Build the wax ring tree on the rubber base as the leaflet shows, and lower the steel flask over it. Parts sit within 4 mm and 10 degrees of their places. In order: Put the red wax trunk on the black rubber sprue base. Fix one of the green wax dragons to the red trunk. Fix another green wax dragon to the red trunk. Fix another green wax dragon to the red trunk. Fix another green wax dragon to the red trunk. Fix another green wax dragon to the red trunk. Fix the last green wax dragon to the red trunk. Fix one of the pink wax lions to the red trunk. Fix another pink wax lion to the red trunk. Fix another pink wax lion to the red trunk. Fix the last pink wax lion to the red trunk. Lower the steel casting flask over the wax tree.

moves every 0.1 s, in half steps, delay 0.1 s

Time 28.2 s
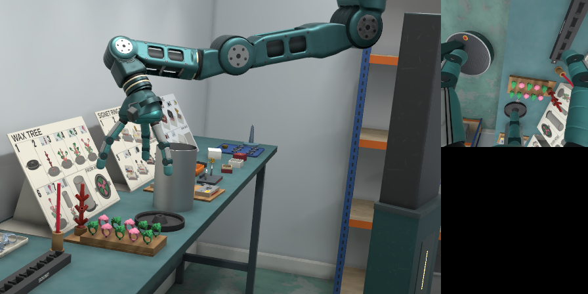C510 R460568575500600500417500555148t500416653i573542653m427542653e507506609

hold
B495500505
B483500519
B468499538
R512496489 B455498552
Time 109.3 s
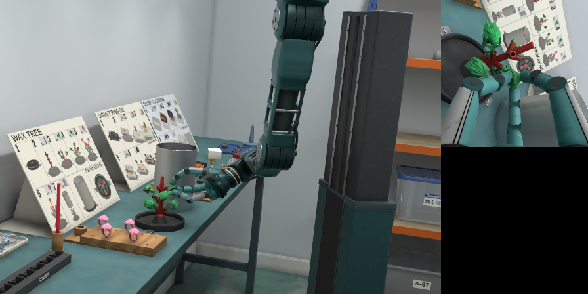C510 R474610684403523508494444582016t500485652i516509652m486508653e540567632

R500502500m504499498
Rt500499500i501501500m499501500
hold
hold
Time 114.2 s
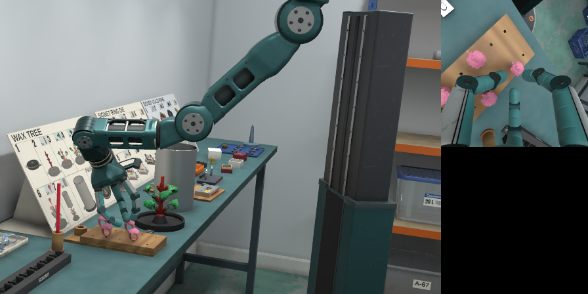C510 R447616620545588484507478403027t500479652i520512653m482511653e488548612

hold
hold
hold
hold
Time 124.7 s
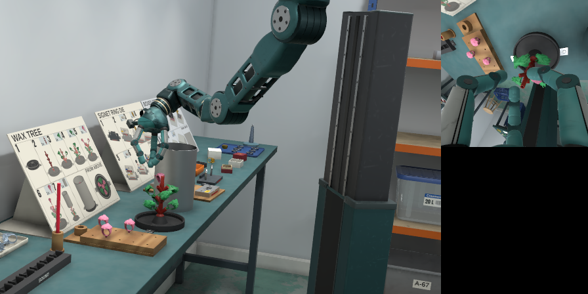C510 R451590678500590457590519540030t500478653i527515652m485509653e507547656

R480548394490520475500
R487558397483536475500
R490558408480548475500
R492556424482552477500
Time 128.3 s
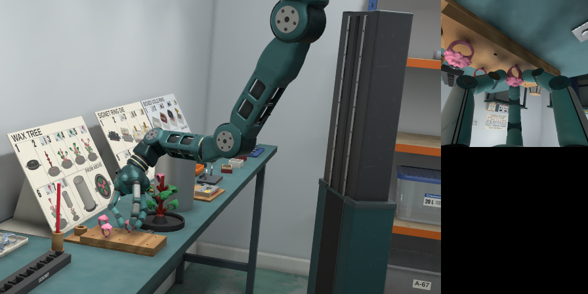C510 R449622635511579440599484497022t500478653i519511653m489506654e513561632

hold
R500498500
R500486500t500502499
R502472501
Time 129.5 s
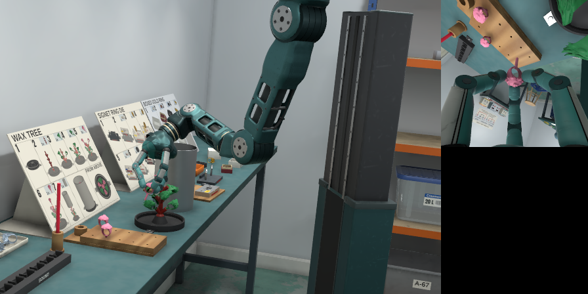C510 R462598649488580441598518504022t500477652i519511653m489506652e527565633

R571486578525496554500
R568502565525500539500
R554512546519502526500
R534518531512504515500
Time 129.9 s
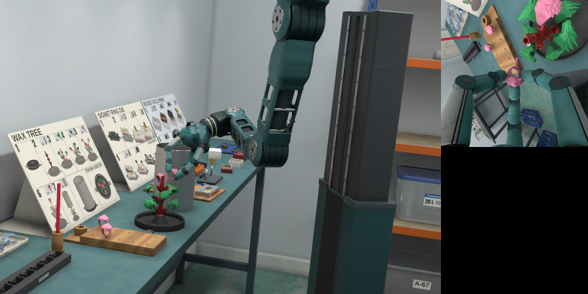C510 R477594667458578454584553513022t500477652i519511653m489506652e537566634

R511518519508504505500
R496516510
R493510503
hold
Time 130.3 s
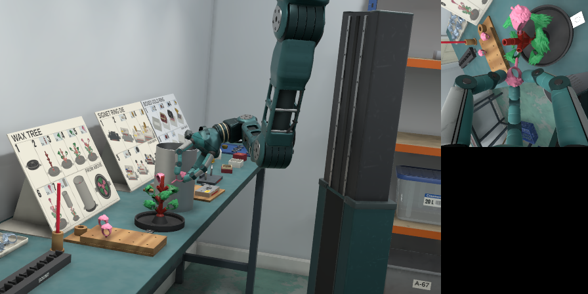C510 R480597672451578461580558515022t500477652i519511653m489506652e539566633

hold
hold
R493504500505500496500
R487508501509500494500t500503499i497497498m503498499
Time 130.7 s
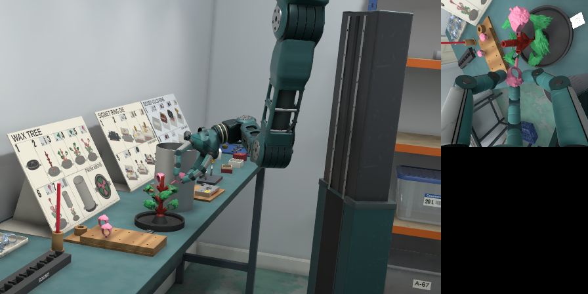C510 R480598672451578460580558515022t500477652i519511653m489506652e538566634

R486512500507500497500
R487512501
R492512502502500504500
R493510503504502505500
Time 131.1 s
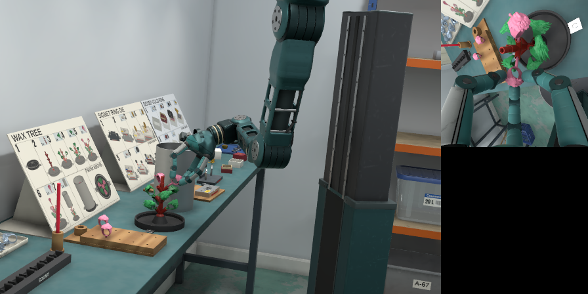C510 R477600672453581464581555518022t500477652i519511652m489506653e538566633

R494508501502502504500
R493508500502500504500
R496506500501500503500
hold
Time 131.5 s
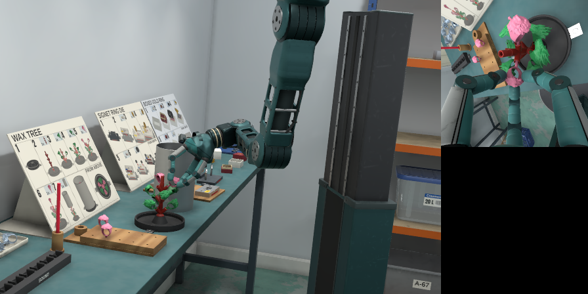C510 R476602673450580466580558518021t500477652i519511652m489506653e538567633

hold
Rt500499500i501501500m499501500
hold
hold
Rt500499500i501501500m499501500
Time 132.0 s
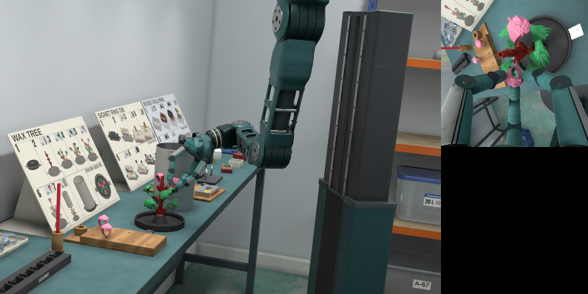C510 R476602673450580466580558518024t500476652i520511652m488507653e538567632

Rt500499500
Rt500499500
Rt500499500m499501500
Rt500499500i501501500
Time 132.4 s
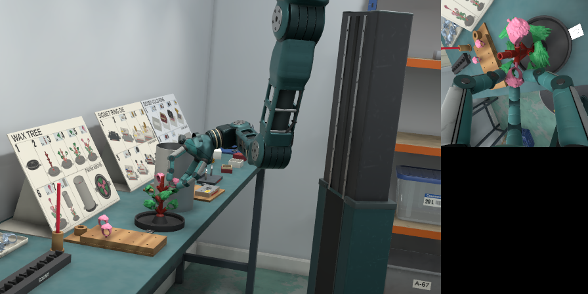C510 R476602673450580466580558518026t500475652i521512652m487508653e538567632

Rt500499500
Rt500498500
Ri501501500m499501500
Rt500498500
R502498501t500498500i502501500
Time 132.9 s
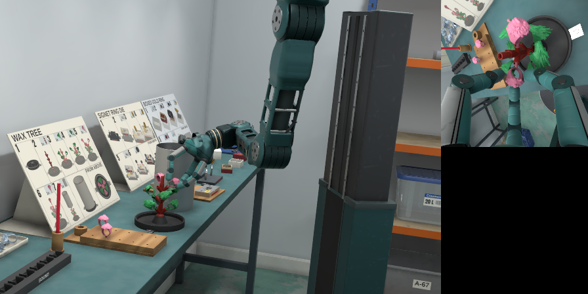C510 R476602673450580466580558518029t500473652i522513652m486508653e538567632

R508486505t500498500
R515474510
R516470512
R511468512502496501500
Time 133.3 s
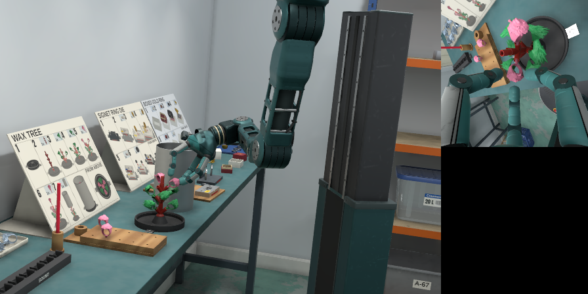C510 R478599674450580466580558518032t500471652i523514652m485509653e538566633

R491462511507488500500
R463460505514478497500
R432468492519470493500
R404482479520466487500
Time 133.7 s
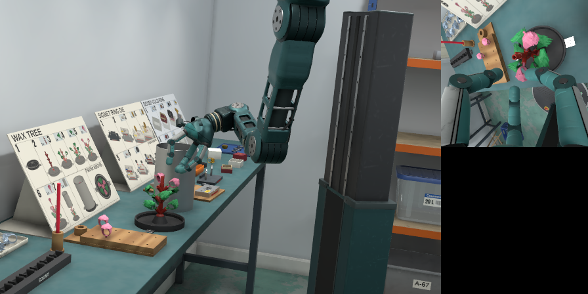C510 R474591676455583466577555532032t500471652i524514652m485509653e535565638

R393508460518468483500
R393530441516472479500
R401546428515478476500
R411554420515480476500
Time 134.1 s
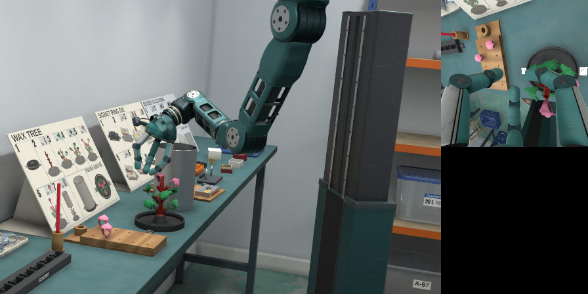C510 R451594665476592470574538556032t500471652i524514652m485509653e521560642

R420556418520480477500
R424554418525482480500
R435548430525484487500
R452542445521484492500
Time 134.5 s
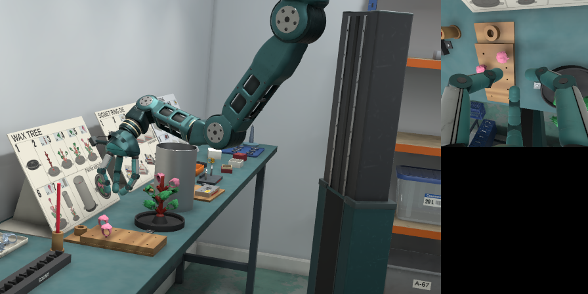C510 R433607646496599485568514572033t500471652i524514652m485509653e504556635

R470534465515490495500
R486526481508494498500
R497512493
hold
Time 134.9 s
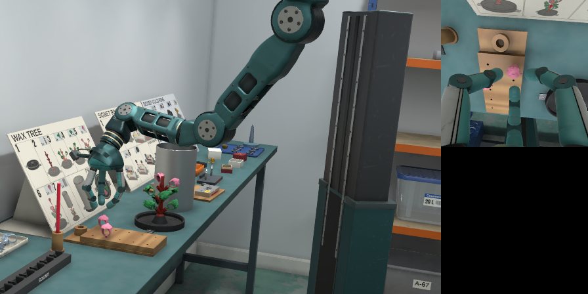C510 R429613641500600492564506577033t500471652i524514652m485509653e500555631

hold
hold
Rt500506500i497498500m490506499
hold
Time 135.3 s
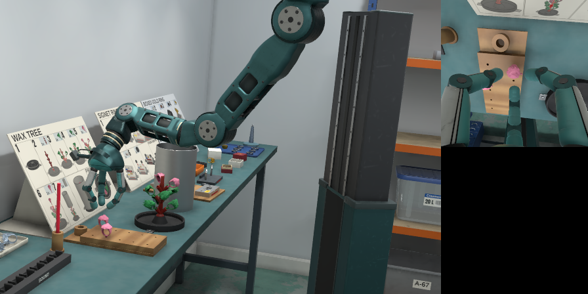C510 R429613641499600492564506577033t500472652i523513652m484509653e501555631

Rm491505500
R500500500
hold
hold
hold
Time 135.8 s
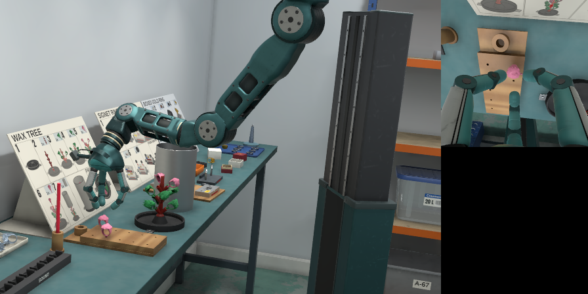C510 R429613641499600492564506577034t500477652i521512652m475514653e501555631

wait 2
R499512497504502500500
R498524496506504502500
R499530494504504500500
R499530497
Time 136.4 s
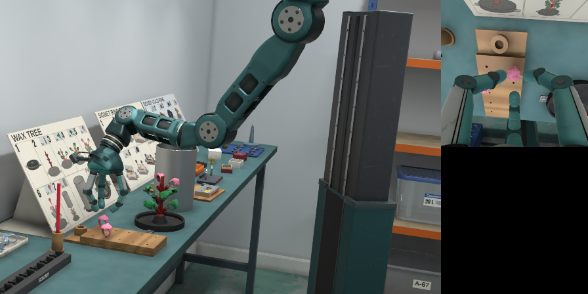C510 R429617641499600495565505576034t500477652i521512652m475514653e501555630

R501528498
R500522500
R500512500
R500504500
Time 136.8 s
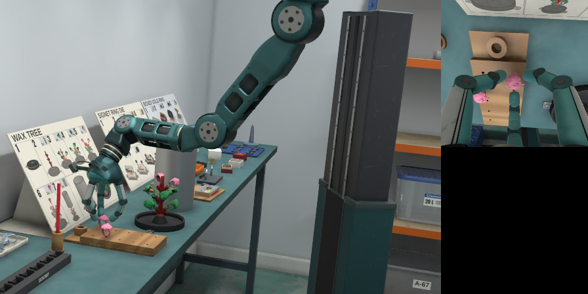C510 R429622640499600495566504575034t500477652i521512652m475514653e501555630

hold
hold
Rt500503500i498499500m503498500
Rt500505500i496498500m505497500
hold
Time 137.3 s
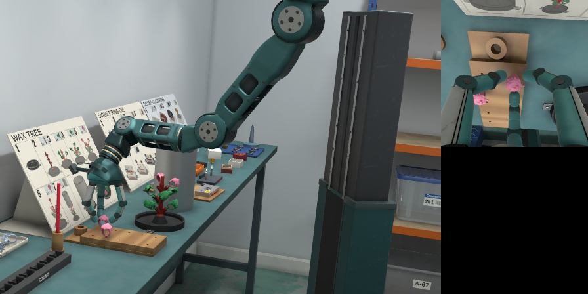C510 R429622640499600496566504575031t500478652i520511652m476514653e501555630

Rt500505500i496498500m505497500
Rt500499500i496498500m501500500
Rt500501500i499500500m502499499
Rt500503499i497499499m505497498
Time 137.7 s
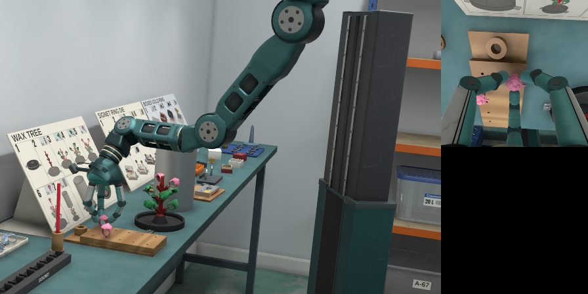C510 R429622640499600496566504575026t500480653i517510653m478513653e501555630

R500498500t500504498m505497498
R500484500
R500472500
R497474501504494500500t500503499i497498498
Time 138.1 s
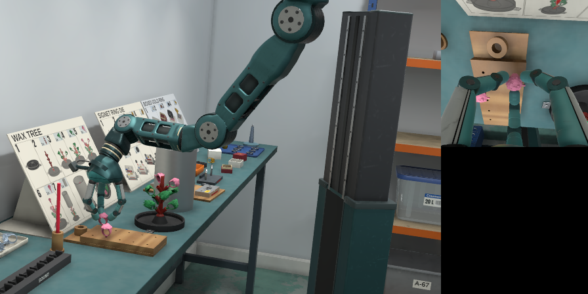C510 R429619640499600496566504575025t500481652i517510653m479512653e501556630

R496482502511486505500
R493490507521472508500
R492496509530458509500
R491498513537446509500
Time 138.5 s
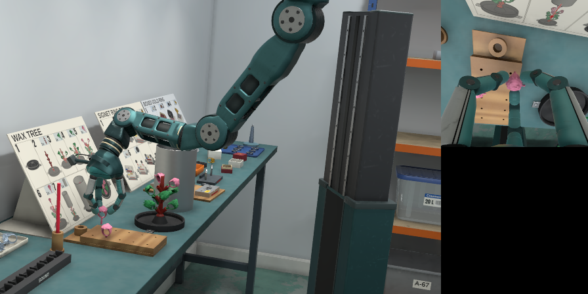C510 R427616642494600507553498585025t500481653i516510652m479512653e501556629

R493500515541438510500
R493500515542434508500
R495500516542434505500
R498500515539434501500
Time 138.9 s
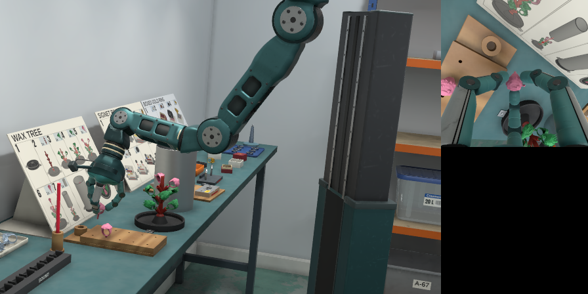C510 R425616646478593530510471595025t500481653i516510652m479512653e502557625

R500500512536432499500
R502500511535430497500
R506502513536430492500
R507500512534430488500
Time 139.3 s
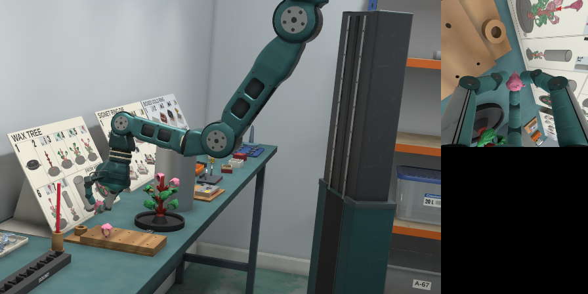C510 R425616649458582538457445572025t500481653i516510652m479512653e506560622

R510500511530430486500
R514500511528430482500
R515498514527430479500
R513496513526430478500
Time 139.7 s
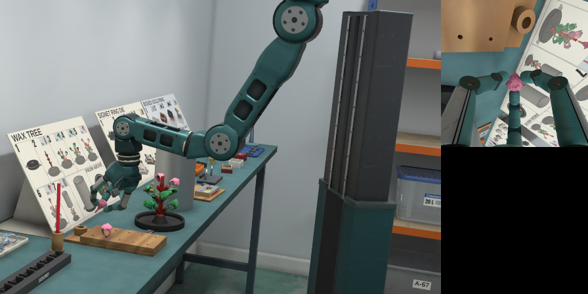C510 R427616652449580532426440532025t500481653i516510652m479512653e507560621

R513494513525430476500
R513490513523430475500
R510486514523430472500
R510484514522432469500
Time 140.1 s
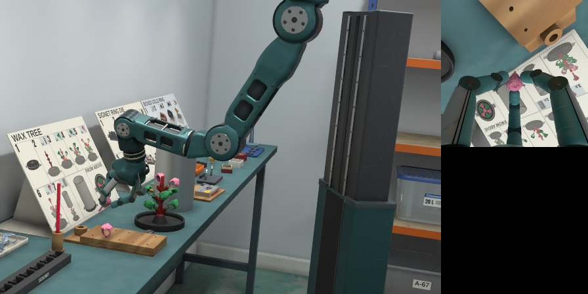C510 R431614655451586518415458470025t500481653i516510652m479512653e507560622

R509482513520432468500i498498499m504497498
R510480511518432464500
R512480508518434461500
R515478507519436460500
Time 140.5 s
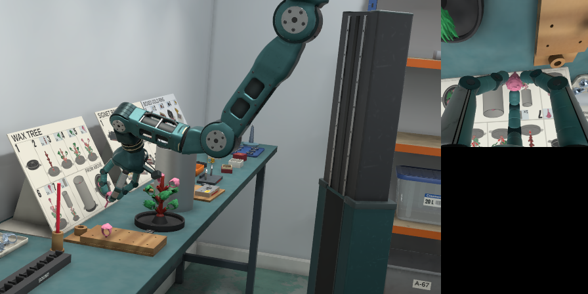C510 R433610657466593510431482430025t500481653i517510652m479512653e505559622

R517478506518438457500
R519478507517438454500
R523480508517440451500
R528480508518444450500i498498499m503497499
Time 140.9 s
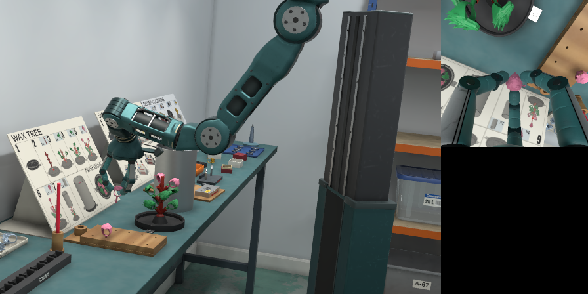C510 R438605659497599514476513404025t500481653i517510652m479512653e500557620

R530478509518446445500
R532476509518448443500
R532476509518452443500
R532476509518456443500i498498499m504497498
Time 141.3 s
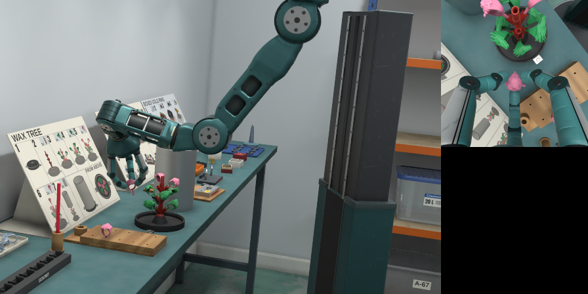C510 R445600662525592530518527405025t500481653i517510652m479512653e499556618

R531478510517460444500i498498499m504497498
R525484509515470455500i499498499m503497498
R522490507511478464500i498498499m503497499
R517500506507486478500
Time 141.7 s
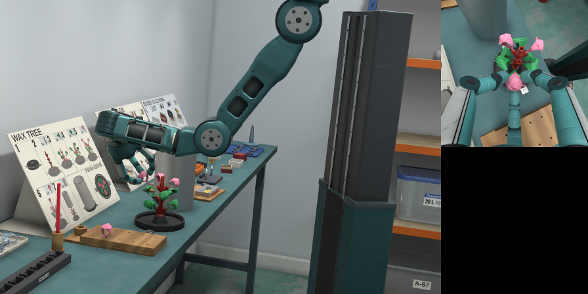C510 R452595665547571552554523419025t500481653i517510652m479512653e500557615

R515506507504494490500
R508506505i498498499m503497499
R502502504500500500500i498498499m503497498
Ri498498499m503497498
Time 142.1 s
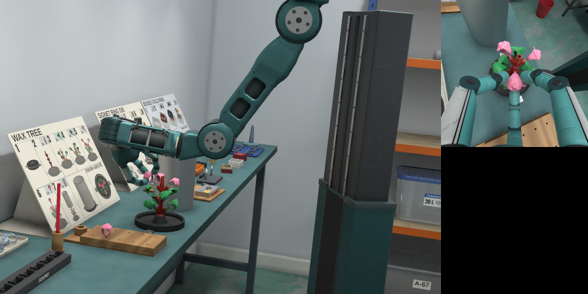C510 R454596666549568554557522421025t500481653i517510652m479512653e502558615

Ri498498499m503497498
R501502498i498498499m503497499
R504508500499496497500
R507512504500494493500
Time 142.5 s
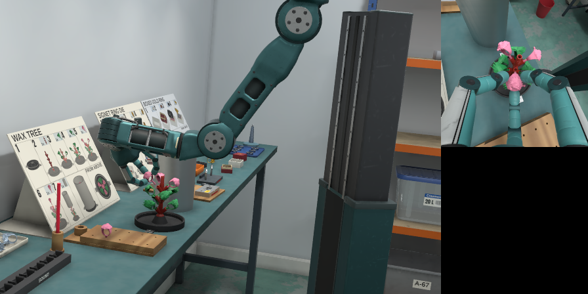C510 R455597666549568555558522422025t500481653i517510652m479512653e503559615

R507514507
R506514506502498497500
R506512506502500497500
R506510506502500497500
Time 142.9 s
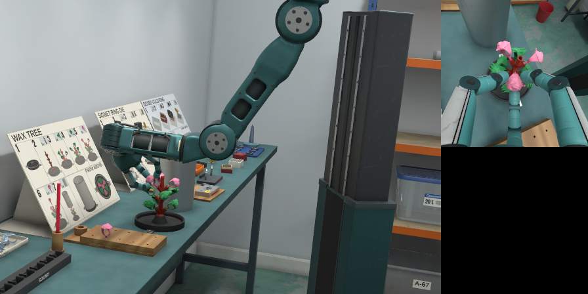C510 R456600667550566556560520423025t500481653i517510652m479512653e503559615

R504508505502500497500
R504508505502500497500
hold
hold
